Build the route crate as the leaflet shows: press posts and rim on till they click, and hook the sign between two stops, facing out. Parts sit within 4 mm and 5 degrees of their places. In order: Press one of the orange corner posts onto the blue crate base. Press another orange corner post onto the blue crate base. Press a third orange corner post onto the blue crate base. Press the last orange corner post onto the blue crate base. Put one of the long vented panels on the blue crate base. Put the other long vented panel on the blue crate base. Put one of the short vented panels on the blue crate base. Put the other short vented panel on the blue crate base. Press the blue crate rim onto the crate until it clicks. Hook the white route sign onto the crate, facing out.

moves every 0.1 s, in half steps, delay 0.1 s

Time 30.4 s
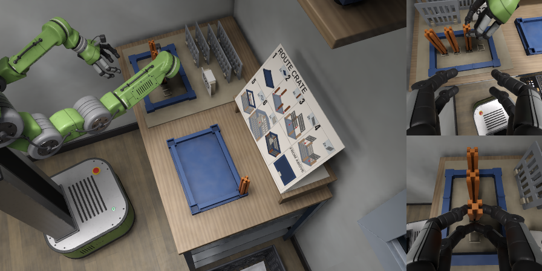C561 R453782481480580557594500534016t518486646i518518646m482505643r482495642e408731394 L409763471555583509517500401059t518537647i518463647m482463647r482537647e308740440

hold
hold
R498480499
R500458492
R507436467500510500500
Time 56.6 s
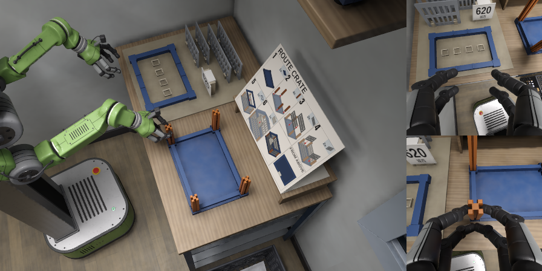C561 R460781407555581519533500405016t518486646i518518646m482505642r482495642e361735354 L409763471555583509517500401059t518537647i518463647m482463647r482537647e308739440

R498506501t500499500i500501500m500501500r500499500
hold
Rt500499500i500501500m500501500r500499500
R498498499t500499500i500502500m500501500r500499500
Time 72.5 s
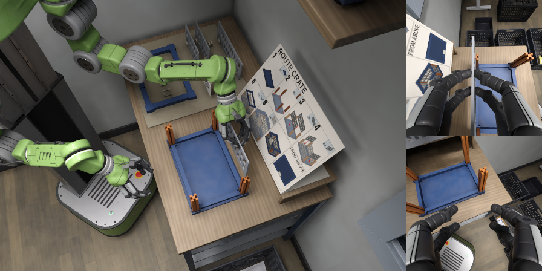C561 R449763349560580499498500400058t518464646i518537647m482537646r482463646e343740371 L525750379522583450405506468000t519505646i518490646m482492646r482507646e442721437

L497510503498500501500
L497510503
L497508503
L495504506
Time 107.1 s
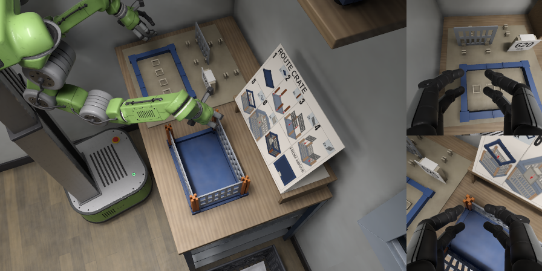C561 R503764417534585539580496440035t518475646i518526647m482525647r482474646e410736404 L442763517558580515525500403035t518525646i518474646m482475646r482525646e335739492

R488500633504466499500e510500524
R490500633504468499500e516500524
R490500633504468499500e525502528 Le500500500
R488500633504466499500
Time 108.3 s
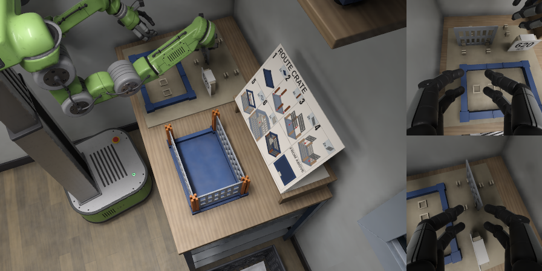C561 R497765503499584555599495510035t518475646i518526647m482525647r482474646e431730430 L442763518558580515525500403035t518525646i518474646m482475646r482525646e334739492

R489504629503470497500
R490520612503474497500
R491536588503480497500
R495538552503488497500
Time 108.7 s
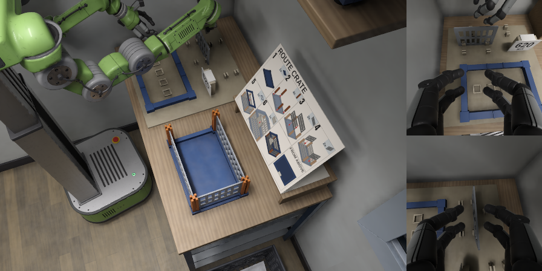C561 R495769529487583554595495530035t518475646i518526647m482525647r482474646e441722446 L442763518558580515525500403035t518525646i518474646m482475646r482525646e334739492

R496532520
R497518503
hold
hold
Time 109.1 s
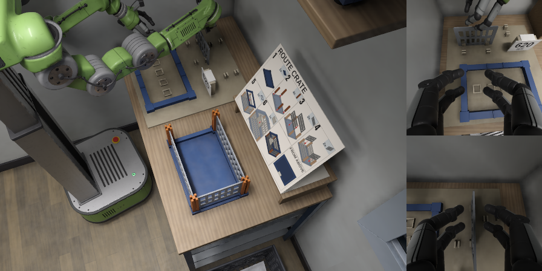C561 R495774534486583554594494534035t518475646i518526647m482525647r482474646e443721451 L442763518558580515525500403035t518525646i518474646m482475646r482525646e334739492

hold
hold
hold
R499498498500498500500
hold
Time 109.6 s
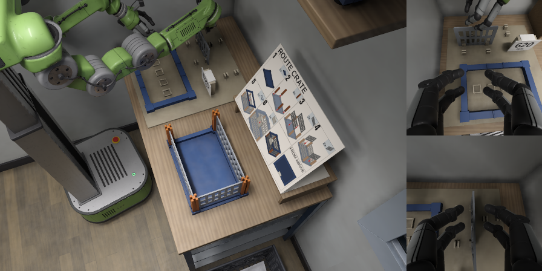C561 R495774534486583555594493534035t518475646i518526647m482525647r482474646e443721451 L442763518558580515525500403035t518525646i518474646m482475646r482525646e334739492

R499498496500500500500
hold
hold
hold
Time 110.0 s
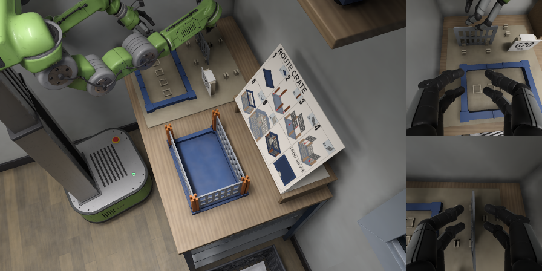C561 R495774533486583554594494534035t518475646i518526647m482525647r482474646e443721451 L442763518558580515525500403035t518525646i518474646m482475646r482525646e334739492

R498518499t500504500i500495500m500495500r500504500e502496501 Le500490500
R498536499
R498546499t500504500i500495500m500495500
R498544499500502500500t500504500i500495500m500495500r500504500
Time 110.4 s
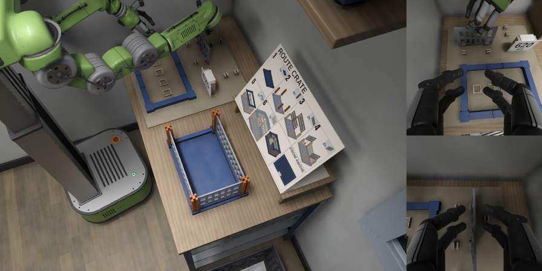C561 R495780534486583554594494534027t518478646i518522647m482521647r482477646e444721451 L442763518558580515525500403035t518525646i518474646m482475646r482525646e334738492

R498534499t500504500i500495500m500495500
R498524499t500504500i500495500m500495500r500504500
R498512499t500504500i500495500m500495500r500504500
Rt500504500i500495500m500495500r500504500
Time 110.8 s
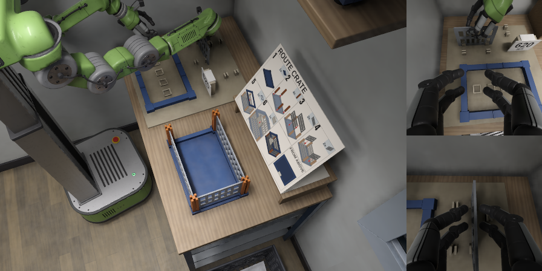C561 R495787534486583554594494534017t518483646i518516647m482516647r482481646e444723451 L442763518558580515525500403035t518525646i518474646m482475646r482525646e334738492

Rt500504501i500495500m500495500r500504501
Rt500504501i500495500m500495500r500504501
Rt500505500i500495500m500495500r500504500
Rt500506500i500495500m500495500r500506500
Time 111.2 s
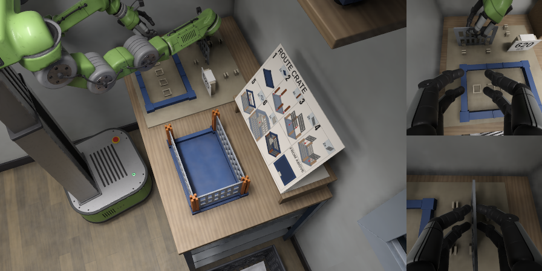C561 R495787534486583554594494533006t518488647i518510647m482510647r482486647e444724451 L442763518558580515525500403035t518525646i518474646m482475646r482525646e334738492

Rt500506500i500495500m500495500r500506500
Rt500500499i500499500r500505500
Rt500505498i500493497m500494497r500505498
Rt500513494i500482491m500483491r500516492
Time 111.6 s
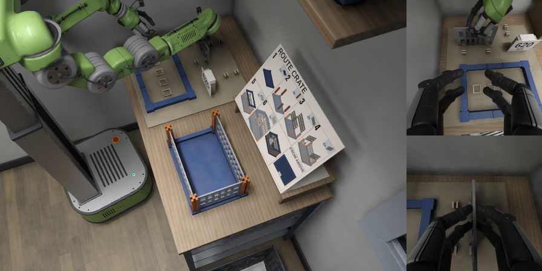C561 R495787534486583554594494533002t518491648i518509648m482507648r482490648e444724451 L442763518558580515525500403035t518525646i518474646m482475646r482525646e334738492

Rt500520490i500473484m500474484r500526485
Rt500521488i500470482m500471482r500528483
hold
Rr500527484
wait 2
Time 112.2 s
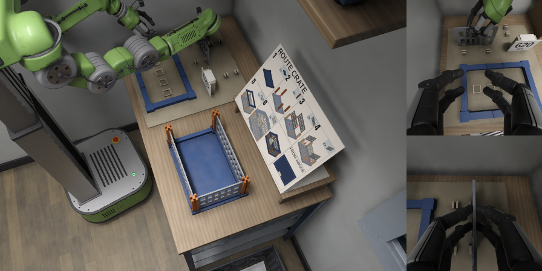C561 R495787534486583554594494533000t518493646i518507647m482506646r482491646e444724451 L442763518558580515525500403035t518525646i518474646m482475646r482525646e334738492

R499476498
R499450498
R498414499
R496386495500502500500
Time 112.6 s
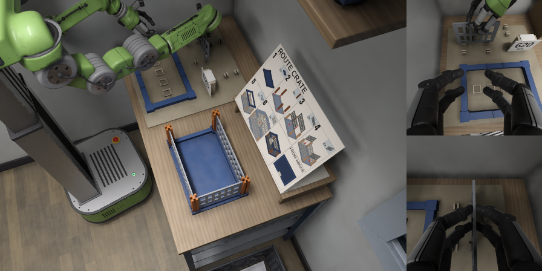C561 R495780534486583554594494533000t518493646i518507647m482506646r482491646e443722451 L442763518558580515525500403035t518525646i518474646m482475646r482525646e334738492

R491378484500512500500
R485388471498524501500
R478424455499538502500e453512462
R474462441499548502500e439534452
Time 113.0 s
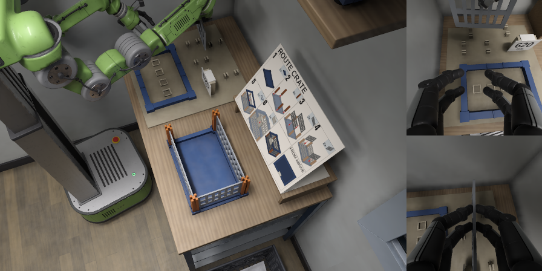C561 R493756530494583556598493521000t518493646i518507647m482506646r482491646e439717447 L442763518558580515525500403035t518525646i518474646m482475646r482525646e334738492

R470484436499554502500e433540452
R471486438499554502500
R470490436497554503500
R470488436497556503500
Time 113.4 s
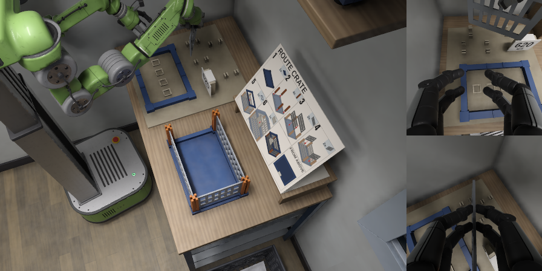C561 R488752516515583553598494481000t518493646i518507647m482506646r482491646e424725436 L441763518558580515525500403035t518525646i518474646m482475646r482525646e334738492

R470488436499556502500e445524464 Le502498499
R472488435498556501500
R472488435496556501500
R472486435496554501500
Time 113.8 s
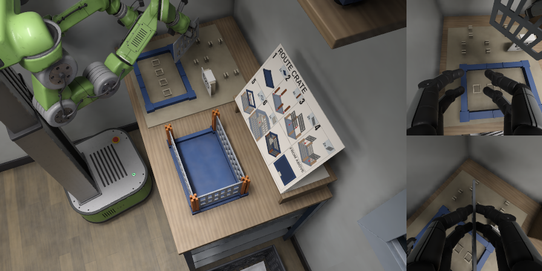C561 R482749502535584542582495443000t518493646i518507647m482506646r482491646e412730428 L442763518558580515525500403035t518525646i518474646m482475646r482525646e334737492

R474490441498550501500
R476492449498544501500
R482494462499532502500
R489496476499520502500
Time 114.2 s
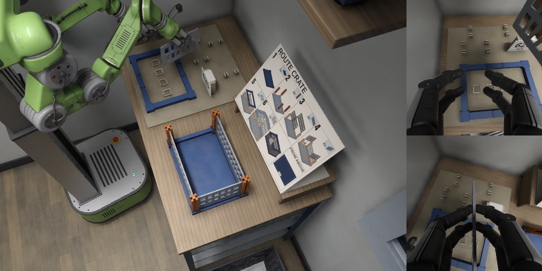C561 R477747489547584527557495418000t518493646i518507647m482506646r482491646e403730422 L441763518558580515525500403035t518525646i518474646m482475646r482525646e334737492

R495498489498510501500
hold
hold
hold
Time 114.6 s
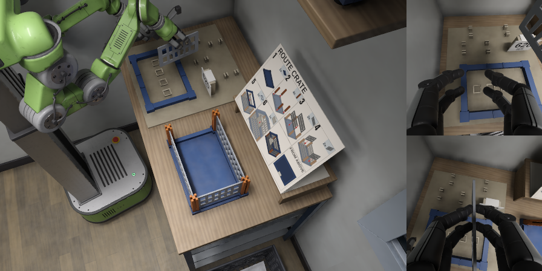C561 R477747487548585524552494415000t518493646i518507647m482506646r482491646e402730421 L442763518558580515525500403035t518525646i518474646m482475646r482525646e334737492

hold
R497500497
hold
hold
R498498499
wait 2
B499497498
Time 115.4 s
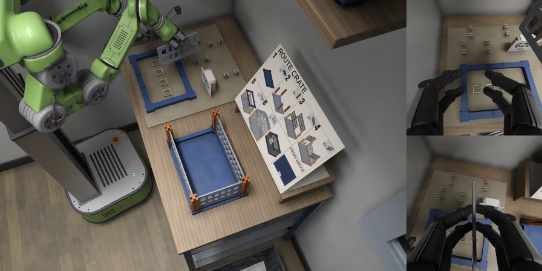C561 R477747487548585524552494415000t518493646i518507647m482506646r482491646e402730421 L442763518558580515525500403035t518525646i518474646m482475646r482525646e334737492

B497487492
B493474484
B489461477
R503498482 B486452471
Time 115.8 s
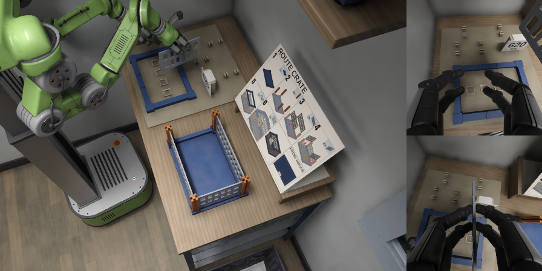C561 R479747477549585521549494413000t518493646i518507647m482506646r482491646e403730414 L446764509559580512522499402035t518525646i518474646m482475646r482525646e337737487

B484447468
B484446467
B485448469
B487455473
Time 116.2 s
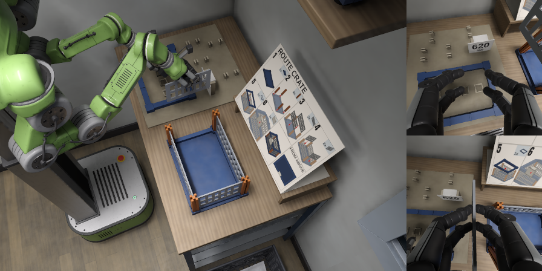C561 R488747438550585518541495409000t518493646i518507647m482506646r482491646e405730387 L457763473559580508512500401035t518525646i518474646m482475646r482525646e346737465

B490465478
B493478486
B497490494
hold
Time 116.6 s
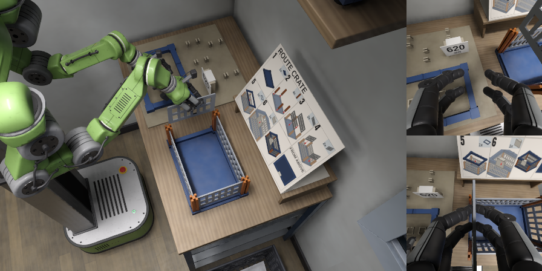C561 R491747416551585515536495407000t518493646i518507647m482506646r482491646e406730367 L462763453560580504507500400035t518525646i518474646m482475646r482525646e351737449

hold
hold
Rt500519490i500470482r500527485
hold
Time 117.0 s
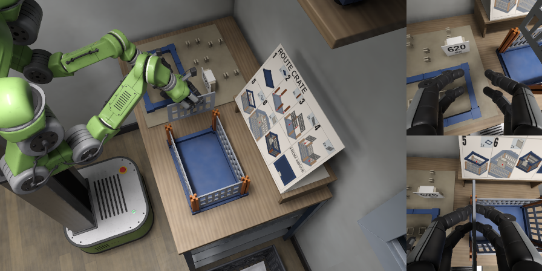C561 R491747419551585514536494407000t518493646i518507647m482506646r482491646e406730367 L462764455560580504507499400035t518525646i518474646m482475646r482525646e351737449

hold
hold
hold
hold
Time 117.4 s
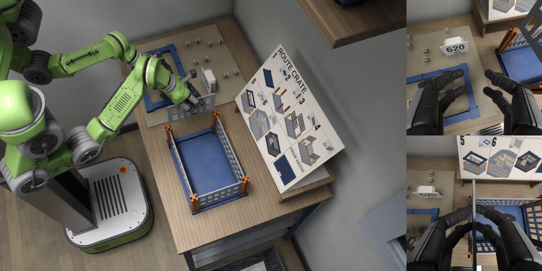C561 R491747417551585515536495407000t518493646i518507647m482506646r482491646e406730366 L462763454560580504507500400035t518525646i518474646m482475646r482525646e351737449

R497510503e501512502 Le500498500
R495520504498502499500
R495518504
R496510501
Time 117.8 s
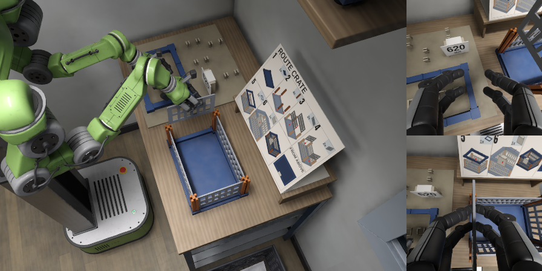C561 R490750419552585513535493406000t518493646i518507647m482506646r482491646e406732367 L462763454560580504507500400035t518525646i518474646m482475646r482525646e351737449

R498508499501500502500
R499510498
R502510499
R502510499
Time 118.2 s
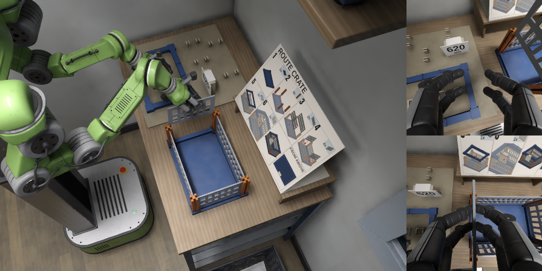C561 R491752419551585513535494406000t518493646i518507646m482506646r482491646e405733367 L462763454560580504507500400035t518525646i518474646m482475646r482525646e351737449

R502510501
R505510503
R504512501499500498500
R501516498501500496500
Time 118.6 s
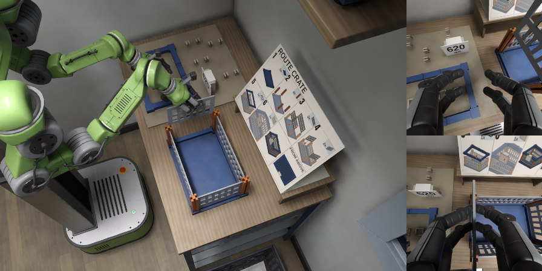C561 R490752419552585513535494406000t518493646i518507646m482505646r482491646e405733367 L461763454560580504507500400035t518525646i518474646m482475646r482525646e351737449

R499522498503500495500
R499528498501500496500
R502526499
Rt500520489i500471483r500527484e506540506
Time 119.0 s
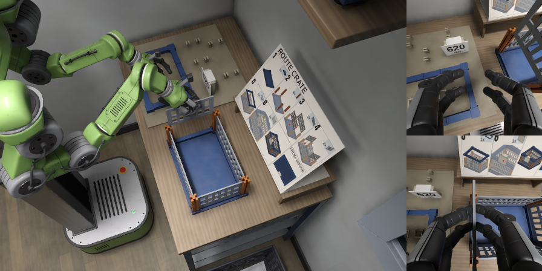C561 R489754418555582514534493406000t518493647i518507647m482505646r482491646e403735365 L461763454560580504507500400035t518525646i518474646m482475646r482525646e351737449

hold
hold
Ri500471482m500473485r500527486
R498500499 Le498490501
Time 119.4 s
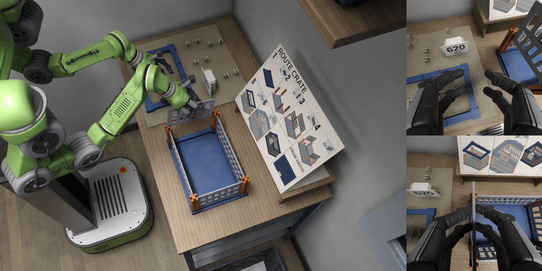C561 R490756419553583514535493406000t518493647i518507647m482505645r482491645e404738365 L462763454560580504507500400035t518525646i518474646m482475646r482525646e351737449

R498492499
R499480498
R500466500
R500452500
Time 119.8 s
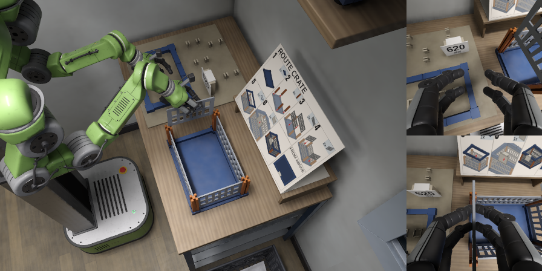C561 R490753418554583514535493406000t518493647i518507647m482505646r482491646e404736366 L462763454560580504507500400035t518525646i518474646m482475646r482525646e351736449

R498460501
R498472499
R498486499
hold
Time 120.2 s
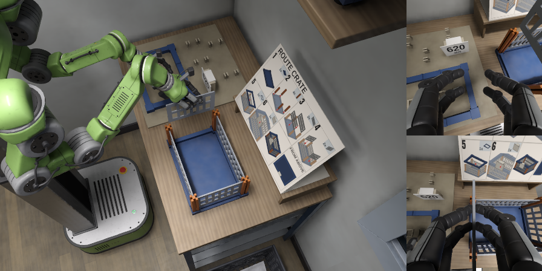C561 R490746418554583514535493406000t518493647i518507647m482505646r482491646e405733367 L462763454560580504507500400035t518525646i518474646m482475646r482525646e351736449

hold
hold
hold
R499498498
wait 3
R498516499501500502500e500512500 Le500498500
R499530496501500504500
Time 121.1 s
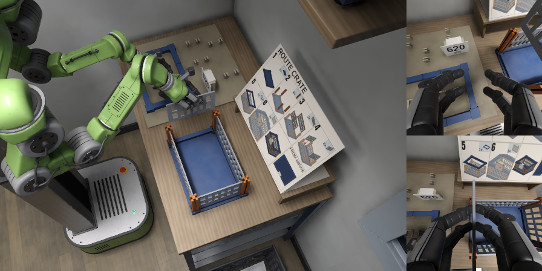C561 R490745418554583514535493406000t518493647i518507647m482505646r482491646e405733367 L462763454560580504507500400035t518525646i518474646m482475646r482525646e351736449

R499524496501500504500
R498514499
R498510501
R500510500501500502500
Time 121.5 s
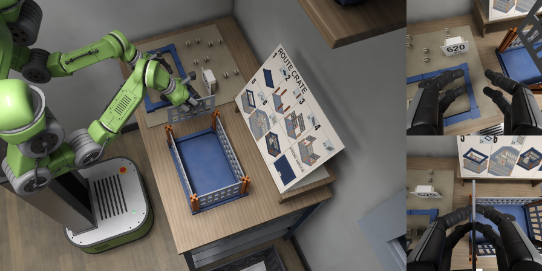C561 R490751418552584514535495406000t518493647i518507647m482505646r482491646e405735366 L462763454560580504507500400035t518525646i518474646m482475646r482525646e351736449

R499510498
R500508500
R502506501
R502504501499500498500
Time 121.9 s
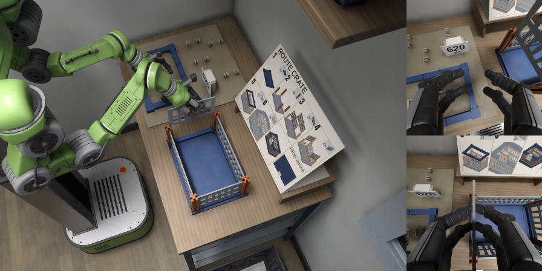C561 R491753418552584515535495406000t518493647i518507647m482505646r482491646e405736366 L462763454560580504507500400035t518525646i518474646m482475646r482525646e351736449

R498504499501500496500
R493504498502500493500
R493510496502500493500
R493514496503500495500
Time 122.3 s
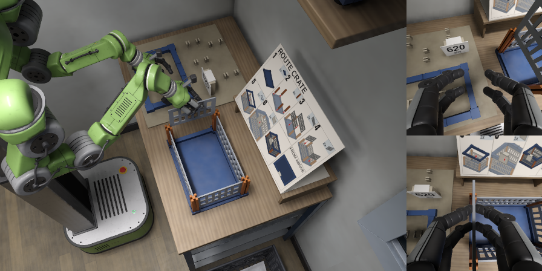C561 R491754418554583515535495406000t518493647i518507647m482505646r482491646e404737366 L462763454560580504507500400035t518525646i518474646m482475646r482525646e351736449

Re492518494
R498502499m500472483
hold
hold
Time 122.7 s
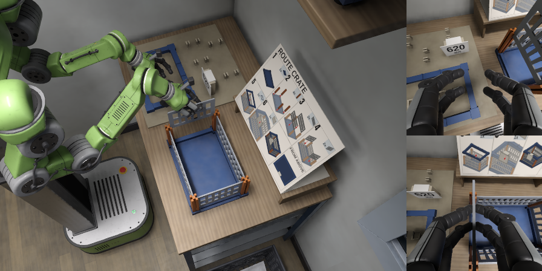C561 R490756418556582516535495406000t518493647i518507647m482506646r482491646e402740364 L462763454560580504507500400035t518525646i518474646m482475646r482525646e351736449

R498514499
R498532499
R498554499
R498566499
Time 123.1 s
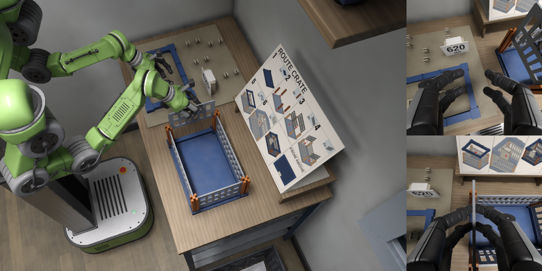C561 R490760418555582516534495406000t518493647i518507647m482506646r482491646e401741363 L462763454560580504507500400035t518525646i518474646m482475646r482525646e351736449

R496572499
R496570499
R498562499
R498550499
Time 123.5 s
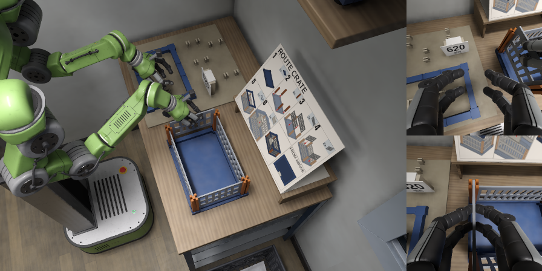C561 R490775418555582516534495406000t518493647i518507647m482506646r482491646e398745361 L462763454560580504507500400035t518525646i518474646m482475646r482525646e351736449

R498532499
R498518499
hold
hold
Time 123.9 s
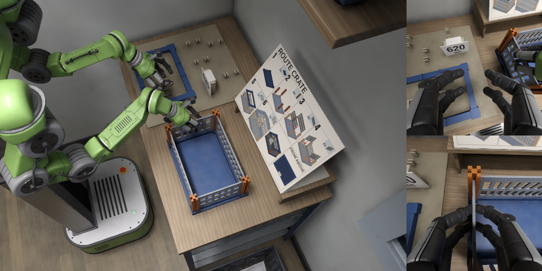C561 R490783418555582516535495406000t518493647i518507647m482506646r482491646e397748360 L462763454560580504507500400035t518525646i518474646m482475646r482525646e351736449

Rt500516492i500477488m500478488r500521490e500498500 L511502515501498502500t500503500i500497500m500497500r500503500e521510500
R498498501t500506498i500492497m500492497r500508497 L528508537499496504500t500509500i500491500m500491500r500509500
Rt500499500i500501500m500501500r500499500 L548516567499494509500t500512500i500488500m500488500r500513500
Rt500499500m500501500 L562522594497492511500m500490500r500510500
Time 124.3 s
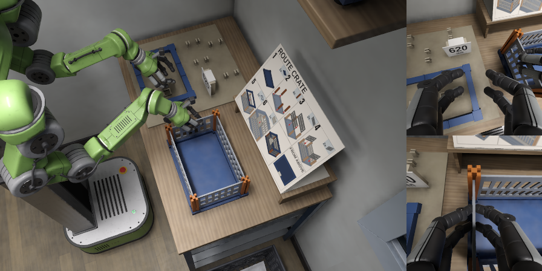C561 R490783418556582516534495406000t518492647i518507647m482506647r482491646e397747360 L465764458558581505508500400042t518529647i518471646m482471646r482528647e355737449

Rt500498499i500501499m500501499r500499499 L558528608498490513500t500505500
R500496500t500498499i500502499m500502499r500498499 L541532613498490515500
R498476499t500495500i500506500m500507500r500495500 L512536614496488516500
R496450501t500490500i500512500m500513500r500488500 L485540609496488516500
